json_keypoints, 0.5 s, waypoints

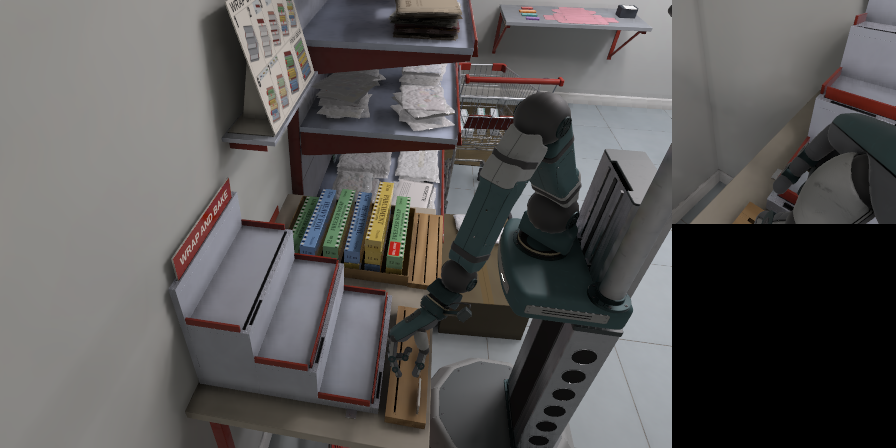R 370 386 975, -11 55 -83, 98 17 -2, 10, tips 15 29 124, 15 65 126, 7 43 74. Base. Camera 407 986 1845, 15 -77 -62, -98 -19 -1
{"arm": {"points": [383.6, 320.1, 1074.5, 355.6, 383.4, 975.3, 385.0, 388.5, 974.8], "thumb": [15.0, 29.2, 123.9], "index": [15.2, 64.7, 125.6], "middle": [6.6, 43.2, 74.4]}, "base": [0.0, 0.0, 0.000]}

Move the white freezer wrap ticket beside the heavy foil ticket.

{"arm": {"points": [356.5, 335.6, 1032.9, 325.9, 398.4, 934.3, 355.0, 405.5, 934.3], "thumb": [15.1, 29.2, 123.9], "index": [15.1, 65.5, 125.6], "middle": [6.5, 43.2, 74.4]}}
